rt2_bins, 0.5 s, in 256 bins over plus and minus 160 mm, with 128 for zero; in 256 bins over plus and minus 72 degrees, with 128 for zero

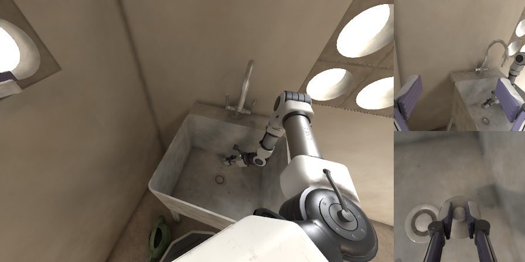R 454 -406 661, 57 41 -71, 58 -81 0, 19. L 586 201 1281, 38 -92 -7, -91 -38 15, 96. Camera 125 -35 1457, 59 -29 -75, -44 -90 0

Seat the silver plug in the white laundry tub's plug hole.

0 114 147 119 128 128 128 255 128 128 128 128 128 128 0
